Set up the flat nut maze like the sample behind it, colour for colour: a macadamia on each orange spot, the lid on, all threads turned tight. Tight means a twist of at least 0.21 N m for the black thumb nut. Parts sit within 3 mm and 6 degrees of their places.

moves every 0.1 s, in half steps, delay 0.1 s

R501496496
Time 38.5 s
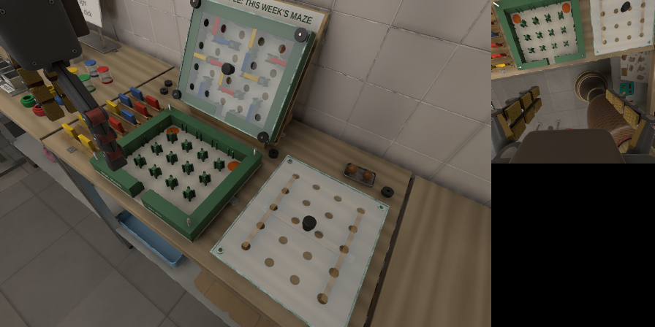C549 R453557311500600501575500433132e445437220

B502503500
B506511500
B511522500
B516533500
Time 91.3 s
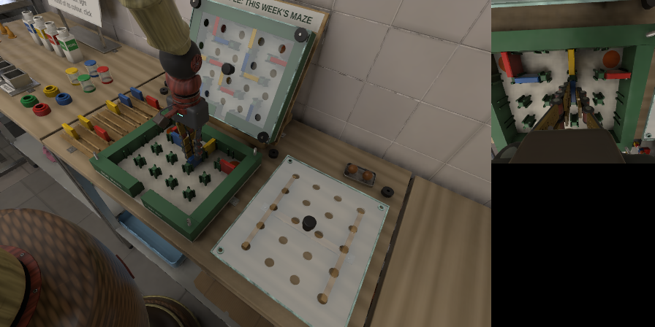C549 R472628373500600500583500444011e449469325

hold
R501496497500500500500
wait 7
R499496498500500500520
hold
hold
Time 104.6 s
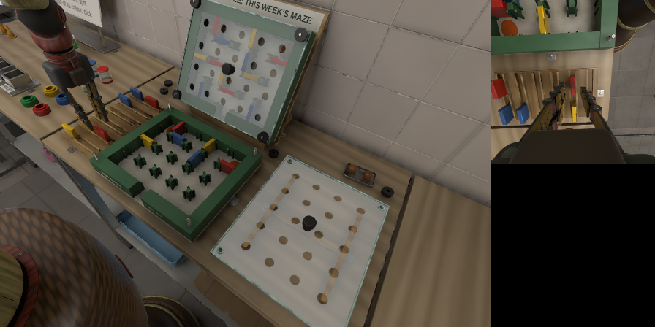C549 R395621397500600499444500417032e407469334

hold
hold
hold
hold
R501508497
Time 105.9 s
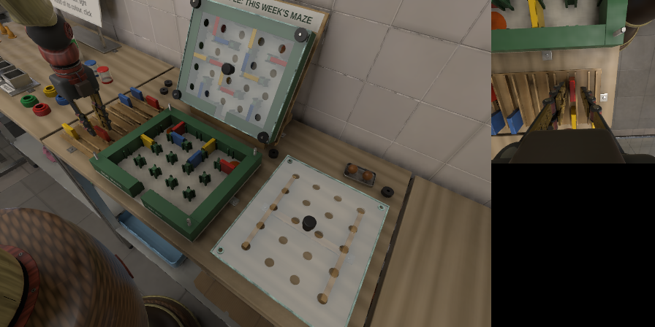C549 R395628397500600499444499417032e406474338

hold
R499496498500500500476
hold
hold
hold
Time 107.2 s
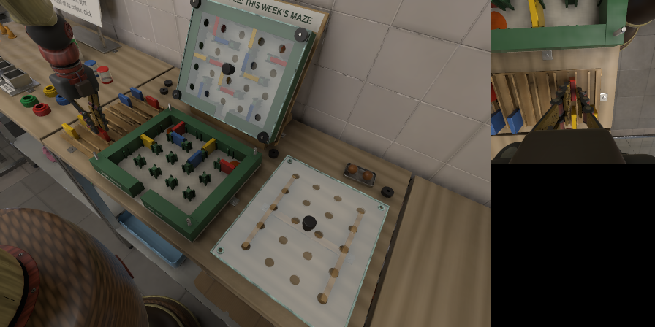C549 R395628397500600499444499417011e406474338

R501452497
R507436495
R518434490
R535442486
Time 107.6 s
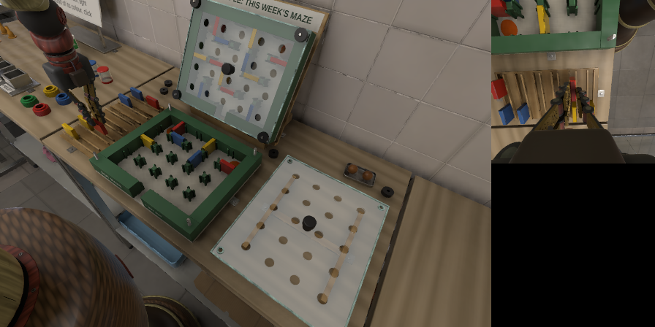C549 R396619397500600501444501417011e407469334

R550454480
R572466475
R587474470
R603484462
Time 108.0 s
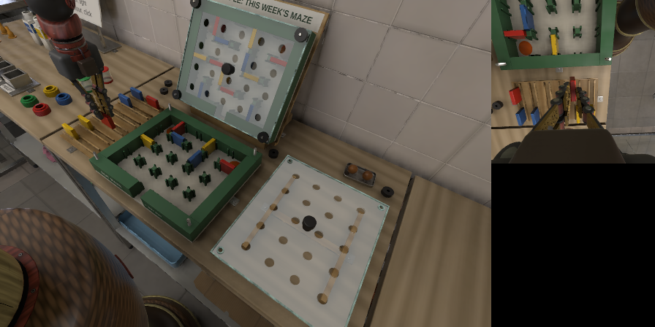C549 R409610393499600500444500417011e413462327

R614492458
R618498456
R612502457
R597508464
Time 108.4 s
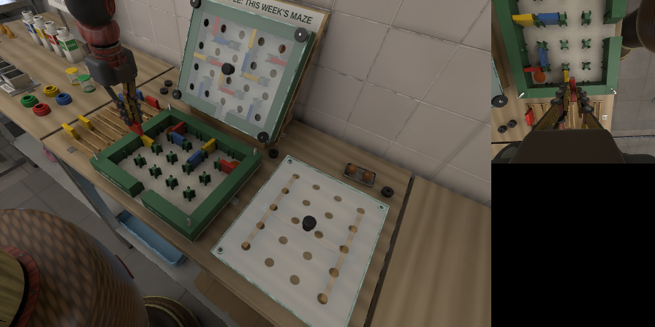C549 R433609385499600501444500417011e424458321

R578512468
R552518480499500498500
R528520488
R511514494
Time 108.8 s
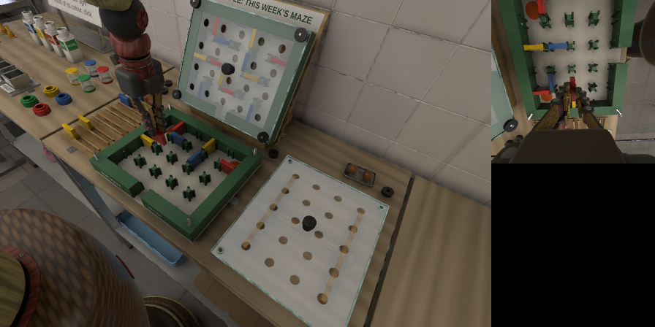C549 R447613380499600500444500417011e432459320

hold
hold
hold
hold
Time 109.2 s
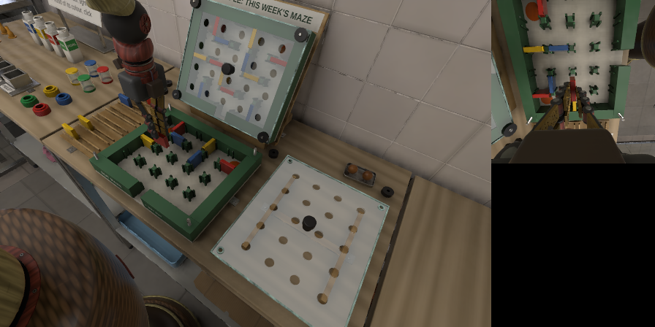C549 R448614380500600500444500417011e433460321

hold
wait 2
R499502496
R498508494
R498514494
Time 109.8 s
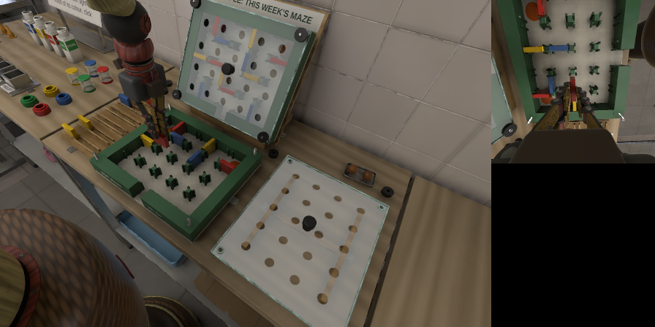C549 R448615380500600500444500417011e433460321

R499516496
R499516498
R501516497
R501516497
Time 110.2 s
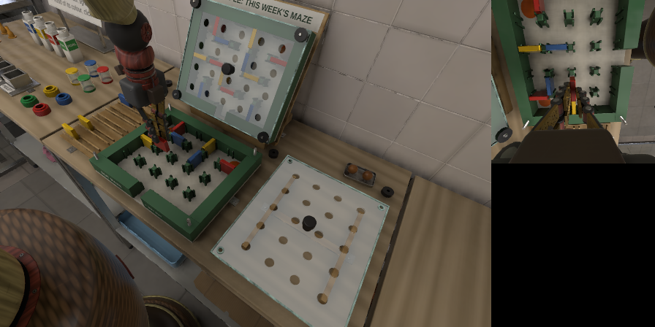C549 R447618379500600500444500417011e434463324

R501518496
R499522496
R499526496
R499524498
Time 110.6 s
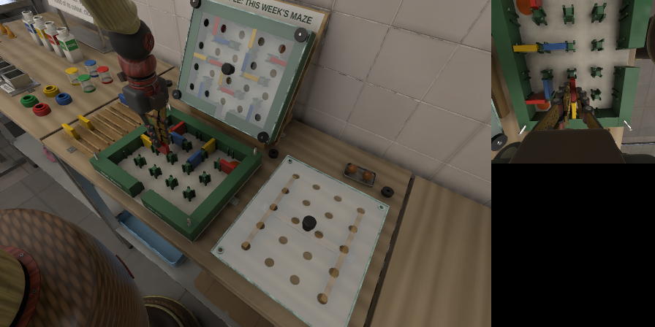C549 R448623379500600500444500417011e434465326

R501518496
R501510496
hold
hold
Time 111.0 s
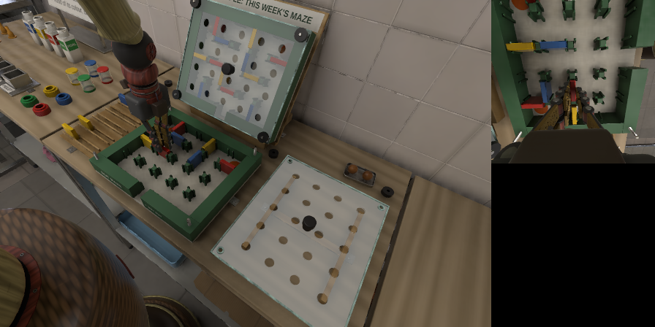C549 R448627379500600500444500417011e435468329

R501496497
hold
hold
hold
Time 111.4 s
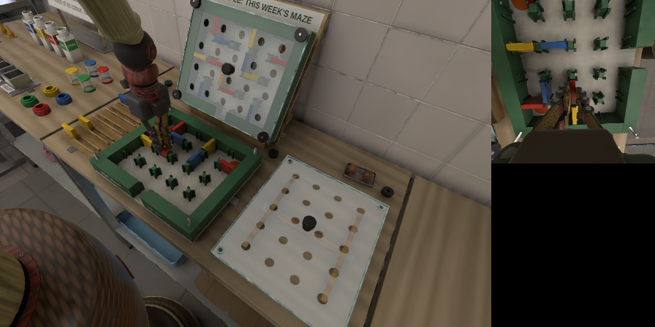C549 R448627379500600500444500417011e435468329

R499496496502500499520
hold
hold
hold
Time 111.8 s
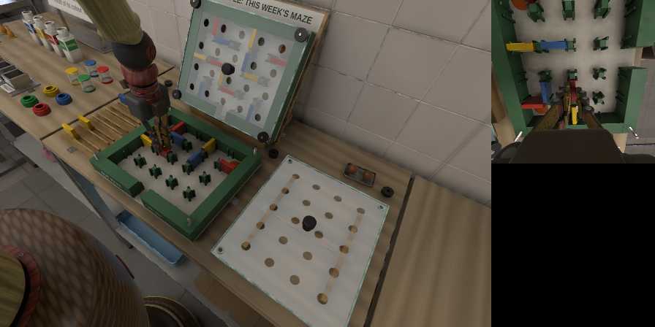C549 R448627379500600501444501417011e435468329

hold
hold
hold
hold
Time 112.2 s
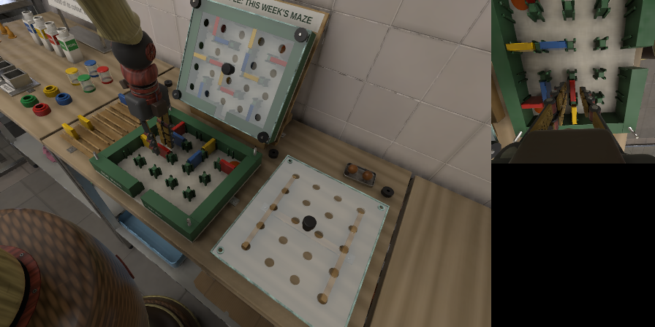C549 R448627379500600501444500417031e435468329

hold
R499484498
R497468499498500501500
R484456503
R468456511
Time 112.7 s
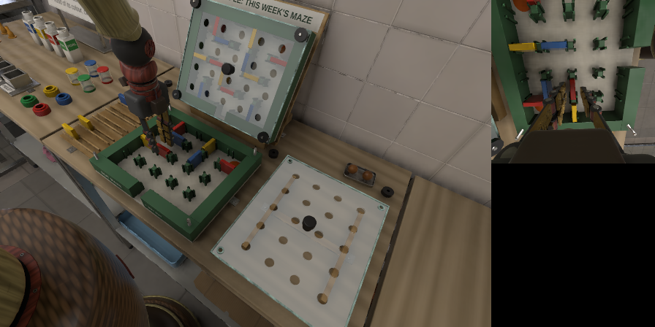C549 R447625380500600500444500417031e434466327

R442462522
R416472534
R399482544
R391492545
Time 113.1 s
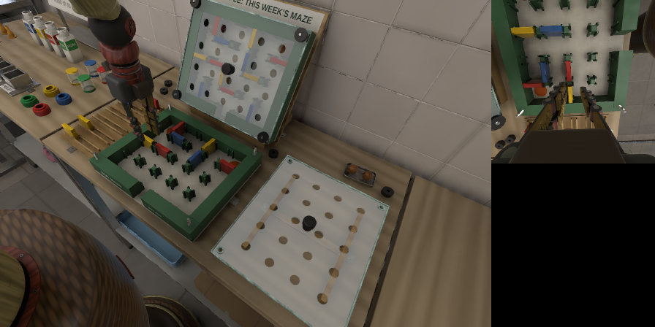C549 R436617384500600500444500417031e427463326

R391498545
R391498545
R389496545
R388496543
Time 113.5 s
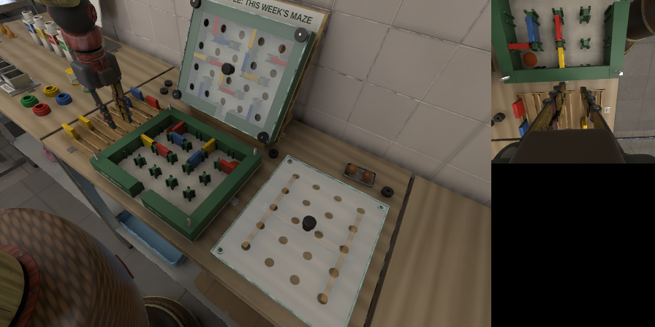C549 R413617394501600499444500417032e415465331

R392500542501502502500
R398502542
R411506536
R426510530503500501500
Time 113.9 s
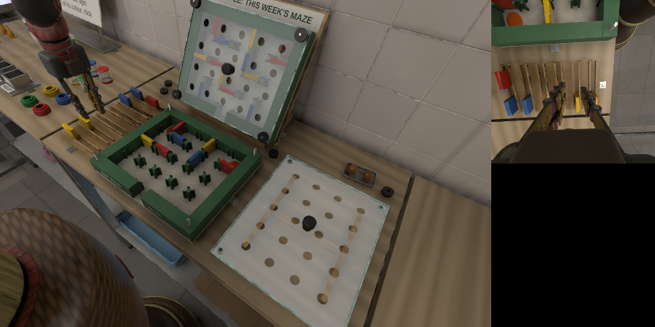C549 R390617404501600499443500418031e404470336

R450516520
R473520507
R490514501
R497504499
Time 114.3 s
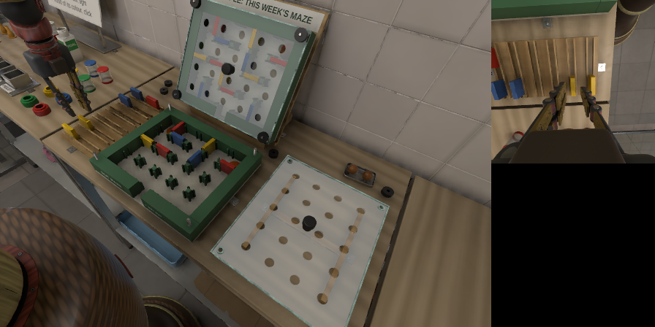C549 R378621409501600500443500418032e397475340

hold
hold
hold
R501508497
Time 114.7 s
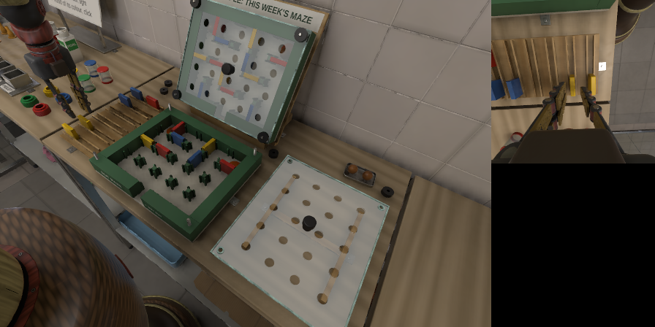C549 R378622409500600500443500418031e397476340

R501518497
R501526496
R499522498
R501516496
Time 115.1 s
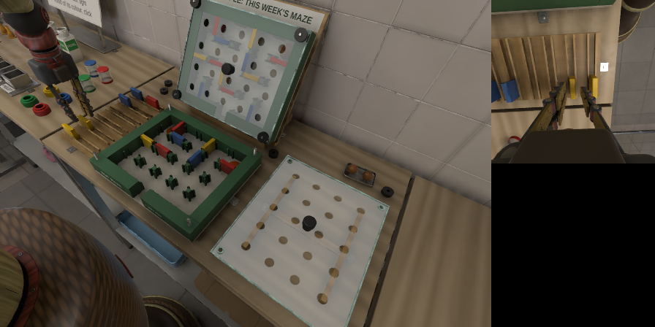C549 R378626409500600500443500418031e397478342

R501510497
R501504496
hold
hold
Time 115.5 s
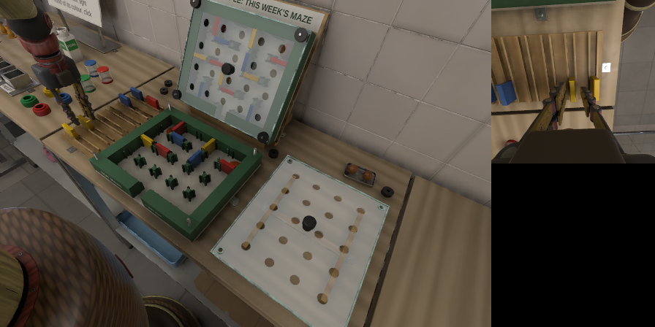C549 R378629409500600500443500418031e396480343

hold
R499496498500500500477
hold
hold
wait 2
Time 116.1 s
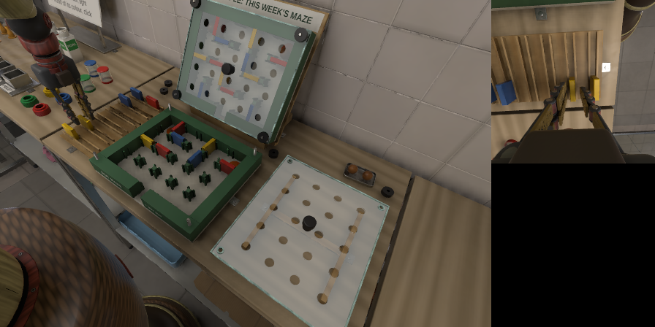C549 R377629409500600500443500418026e396480343

hold
hold
hold
R501484497500500500497
R501462497500500500497
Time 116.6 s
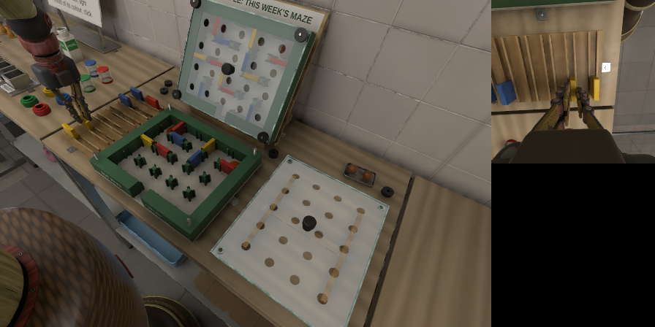C549 R378629409500600500443500418011e396480343

R508438493500500500497
R519424487500500500497
R541426477500500500505
R566442464
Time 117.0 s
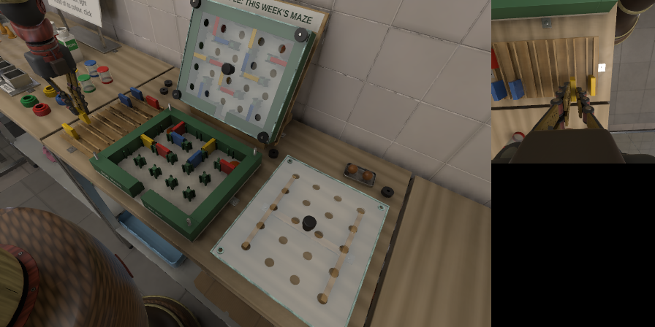C549 R379618408500600500443500418011e398473338

R592464453
R608480445
R615490441
R617494440
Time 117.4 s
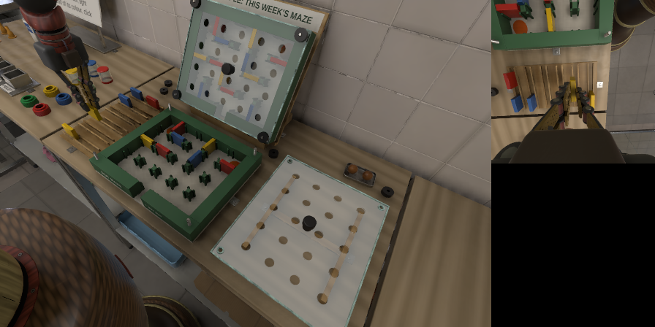C549 R397610399499600500443500418011e408464330

R618496437
R618496437
R618498437499498498500
R619498439
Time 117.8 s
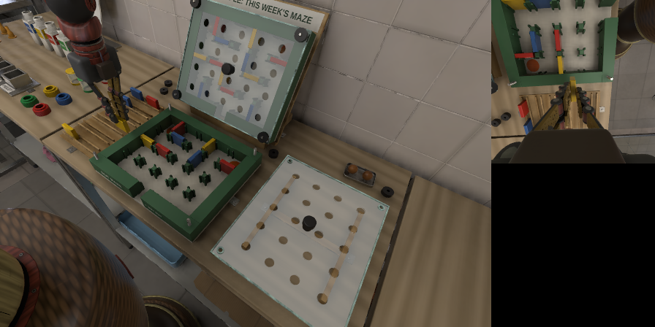C549 R422610387499600500443500418011e420459322

R619498439
R619496439
R618498437
R617500440
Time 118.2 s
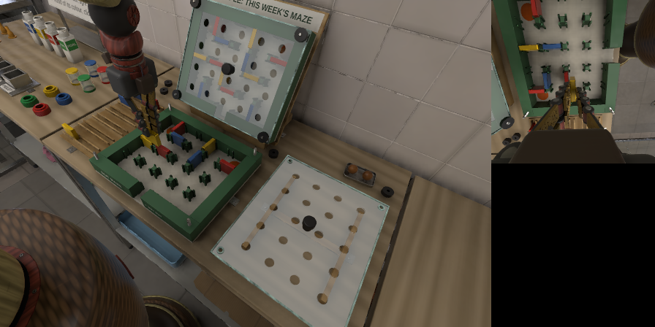C549 R447610375499600500444500417011e432456315

R605504444
R588508454
R565514467
R540520480
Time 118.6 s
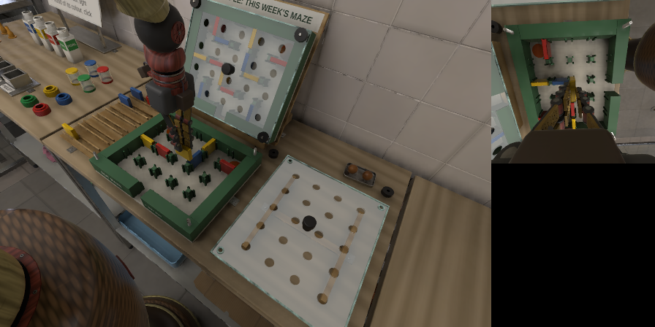C549 R469611364499600500444500417011e442456311

R519518489
hold
R501500497
hold
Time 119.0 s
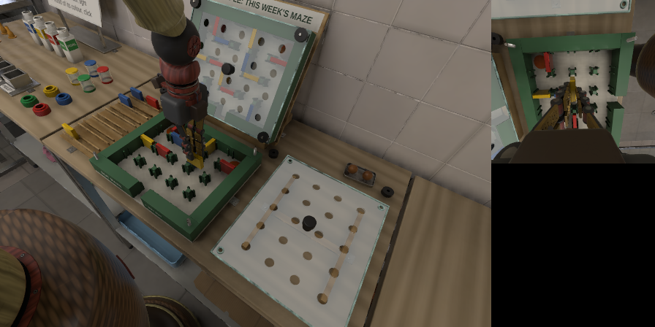C549 R474614362500600500444500417011e446459312

hold
hold
hold
hold
R497502497
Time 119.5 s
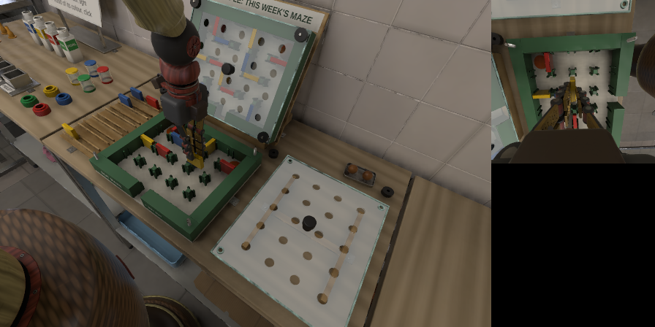C549 R474615362500600500444500417011e446459312

R495508498
R497512497
R499514498
R501514496
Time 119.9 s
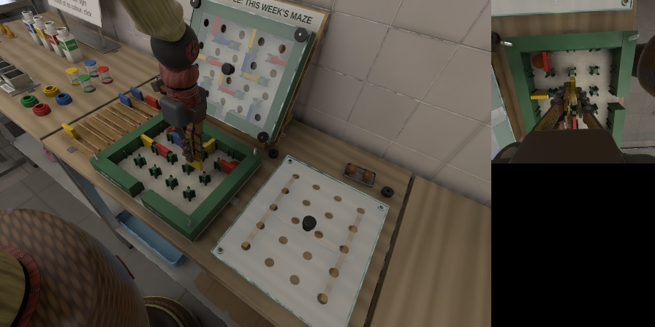C549 R474617362500600499444500417011e446460313

R501514496
R501516497
R499520498
R499524498
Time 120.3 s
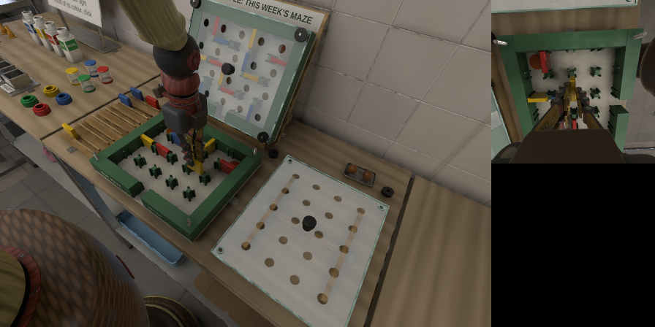C549 R474621362500600500444500417011e448462315

R499524496
R501522496
R501520496
R499510496
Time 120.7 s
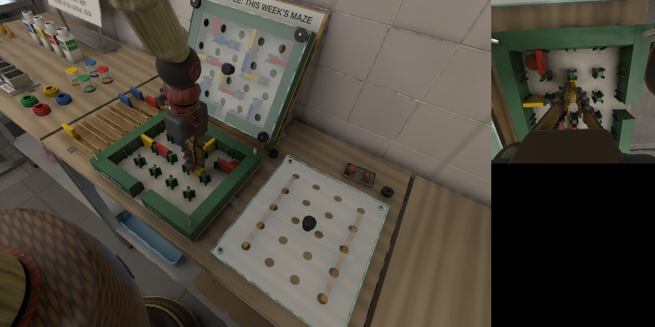C549 R474627362500600500444500417011e449466318

R499500496501500502500
R499496496
hold
R499496496500500500520
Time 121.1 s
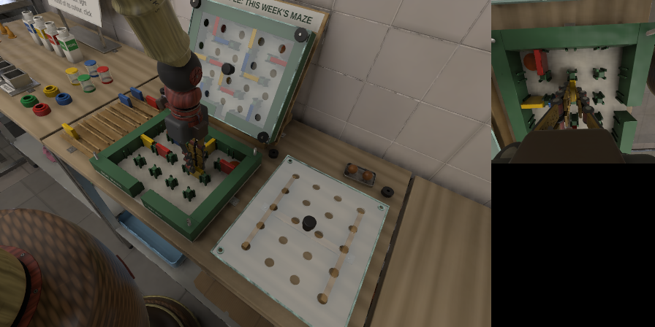C549 R474628362500600500444500417011e450467319

hold
hold
hold
hold
